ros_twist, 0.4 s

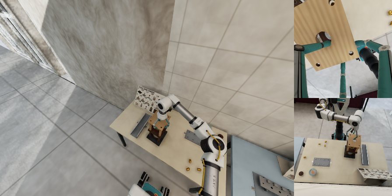R 501 159 348, 0 0 -100, -84 -54 0, 75, tips 0 -44 199, 38 22 199, -38 22 199. Base. Camera 61 38 1147, 60 35 -71, 50 -87 0

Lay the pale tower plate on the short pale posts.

twist: {linear: {x: 0.000, y: 0.001, z: -0.023}, angular: {x: 0.00, y: 0.00, z: 0.00}}
gripper: {position: 0.060}
thumb: {thumb_x: 0.000, thumb_y: 0.000, thumb_z: 0.000}
index: {index_x: 0.000, index_y: 0.000, index_z: 0.000}
middle: {middle_x: 0.000, middle_y: 0.000, middle_z: 0.000}
cmd_vel: {linear: {x: 0.000, y: 0.000}, angular: {z: 0.000}}
